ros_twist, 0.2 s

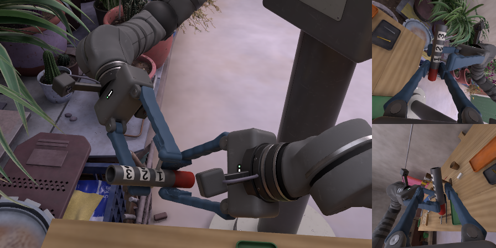R 587 224 245, 12 98 -17, 56 -21 -80, 60. L 560 230 214, 40 -71 -58, -41 -70 59, 24. Camera 715 544 637, -36 -65 -67, -87 49 0

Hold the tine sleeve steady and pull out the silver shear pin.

right_twist: {linear: {x: -0.005, y: -0.013, z: 0.005}, angular: {x: -0.57, y: -0.01, z: -0.39}}
right_gripper: {position: 0.060}
left_twist: {linear: {x: 0.000, y: 0.000, z: 0.000}, angular: {x: 0.00, y: 0.00, z: 0.00}}
left_gripper: {position: 0.000}
